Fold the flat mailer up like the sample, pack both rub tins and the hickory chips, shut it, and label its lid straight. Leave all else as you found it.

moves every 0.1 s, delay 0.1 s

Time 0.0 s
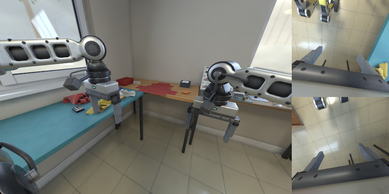C523 R553565319500600500415500553110e591522258 L464550324500600500415500553110e399504295 E532523

hold
B502500503
B508500511
B517500521
B526501532
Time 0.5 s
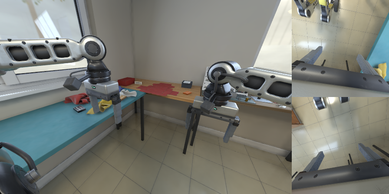C523 R553565319500600500415500553110e591522257 L464550324500600500415500553110e399504295 E532523

R500501501 B534501542
L499500500 B540502551
R499500501 L499500500 B546503558
B551503565
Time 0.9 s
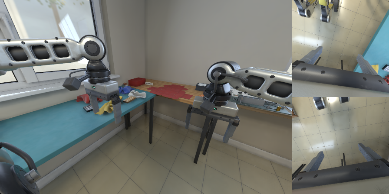C523 R553565319500600500415500553110e590522254 L464550324500600500415500553110e399505295 E532523

B555503570
B558504574
B560504576
B560505577
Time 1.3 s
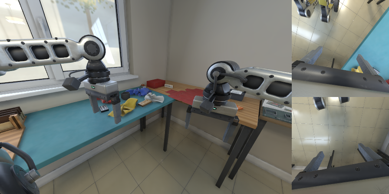C523 R553565319500600500415500553110e590522253 L464550324500600500415500553110e399505295 E532523

B560505577
B559504575
B556503571
B551503566
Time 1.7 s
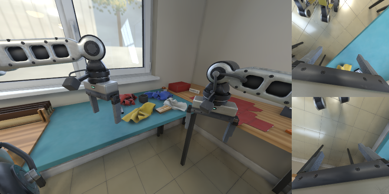C523 R553565319500600500415500553110e590522253 L464550324500600500415500553110e399505295 E532523

B546503560
B541502552
B534502544
B527501534
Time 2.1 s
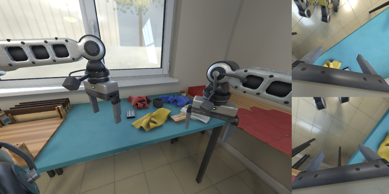C523 R553565319500600500415500553110e590522255 L464550324500600500415500553110e398505295 E532523

R500500499 B519500524
L501500500 B511500514
R501500499 B504500504
B506500495
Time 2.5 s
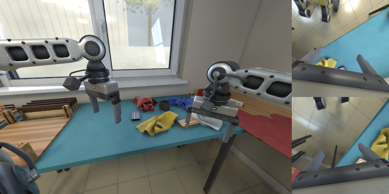C523 R553565319500600500415500553110e590522258 L464551324500600500415500553110e398504295 E532523

B514500488
B524500482
B532499477
R501500500 L501500500 B540499472
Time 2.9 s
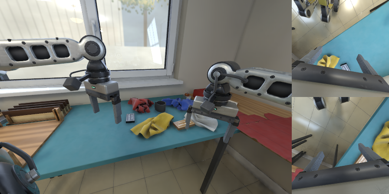C523 R553565319500600500415500553110e590522258 L464550324500600500415500553110e397504293 E532523

B546499466
B552498461
L501500500 B558497458
B562497455
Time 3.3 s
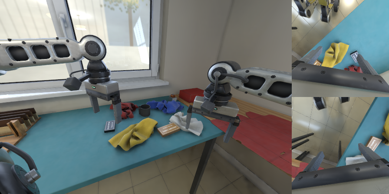C523 R554565319500600500415500553110e589522257 L464550324500600500415500553110e396504291 E532523

B565497452
B567497450
B568497449
B568497449
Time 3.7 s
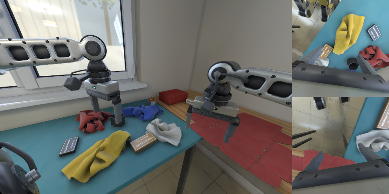C523 R554565319500600500415500553110e588522257 L464550324500600500415500553110e395504290 E532523

L500500500 B567497450
B565497452
B562497454
B558498457
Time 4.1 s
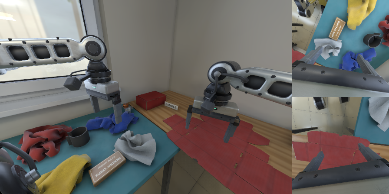C523 R553565319500600500415500553110e588522257 L464551324500600500415500553110e396504290 E532523

B553498461
B547498465
B540499470
B533500476
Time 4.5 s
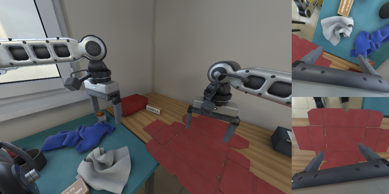C523 R553565319500600500415500553110e589522257 L464551324500600500415500553110e397504292 E532523

B525500481
B517499487
L499499499 B508500494
hold
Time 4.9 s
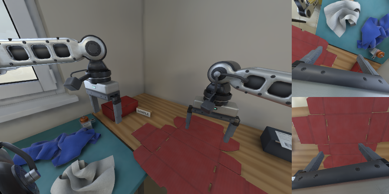C523 R553565319500600500415500553110e590522258 L464550324500600500415500553110e398504294 E532523

hold
hold
hold
hold
R500499500 L500499500
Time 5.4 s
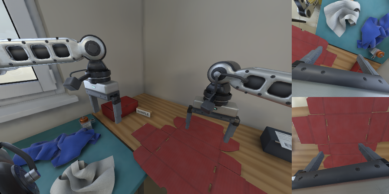C523 R553565319500600500415500553110e591522258 L464550324500600500415500553110e399504295 E532523

R500494500e500494500 L500494500e500494500
R500486500e500486500 L500486500e500486500
R500480500e500481500 L500480500e500480500
R500481500e500480500 L500481500e500480500
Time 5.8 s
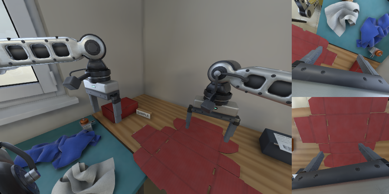C523 R554565319500600500415500553110e591523258 L464550324500600500415500553110e399505295 E532523

R500486500e500485500 L500486500e500485500
Re500493500 L500494500e500493500
R500499500 Le500498500
hold
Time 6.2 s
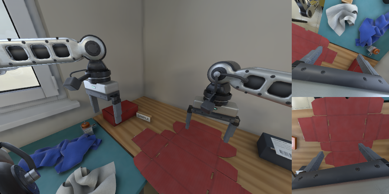C523 R553565319500600500415500553110e591522258 L464550324500600500415500553110e399504295 E532523

hold
E498502
E482519
E456547
E431575
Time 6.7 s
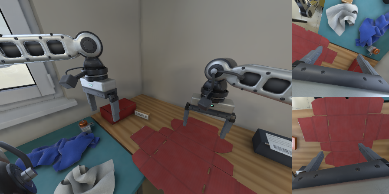C526 R550564321500600500413500550110e589521262 L460549323500600500413500550110e396503291 E530525

E419587
E429577
E454549
hold
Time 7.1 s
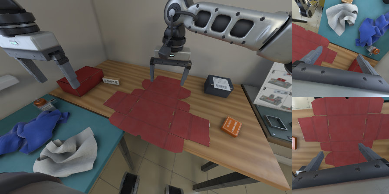C545 R518557335500600500402500520110e574513291 L432542309500600500402500520110e381496258 E512545

hold
hold
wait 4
L499500501
L498500502500499498500
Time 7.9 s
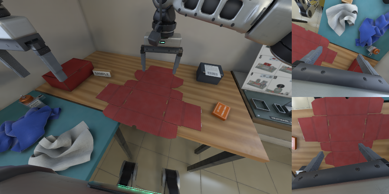C548 R513556336500600500401500516110e571512295 L429541306500600500401500515110e380495253 E509548

L496501504500497496500
L493502506501496495500e494511497
L491503508501495494500e493513495
L490505509501495492500e492518496
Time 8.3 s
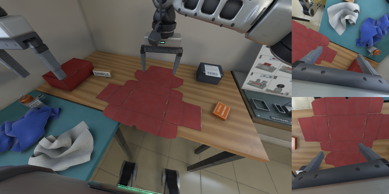C548 R513556336500600500401500516110e571512295 L427542308505600501401505512110e378498252 E509548

L489507511501494491500e491522497
L489509513501494490500e491525499
L490512514500494489500e492528501
L491515516499494488500
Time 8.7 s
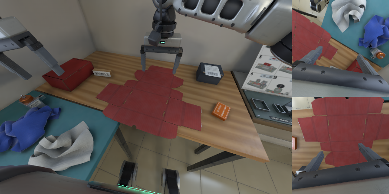C548 R513556336500600500401500516110e571512295 L422545312519598503402519503110e374508251 E509548

L494519518499495487500e495533508
L498522520499496488500e496535511
L503524522498498488500e500534516
Re499500500 L509526523497500489500e503533521
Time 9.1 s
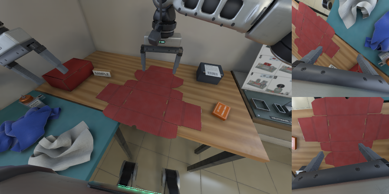C548 R513556336500600500401500516110e571512295 L419553320537593504407537495110e372522255 E509548

L515528524497501491500e506531525
L522526525497503492500e511527531
L527527525497504494500e514523533
L531525525498506497500e517518534
